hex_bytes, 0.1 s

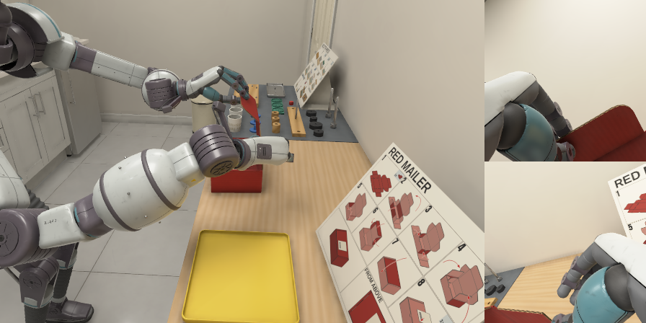R 77 411 828, 4 51 86, 100 0 -5, 24, tips 21 36 153, 30 80 154, 6 80 155. L 7 331 1036, 88 47 2, -47 88 -2, 0, tips 21 -49 152, 30 -67 156, 5 -68 155. Base. Camera 1460, 1 47 88, 100 -3 0

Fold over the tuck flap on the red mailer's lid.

800800800800800800CD78008008008008008008008008007FA86A81C94D7F9817FF4800800800800800800800800800800800800
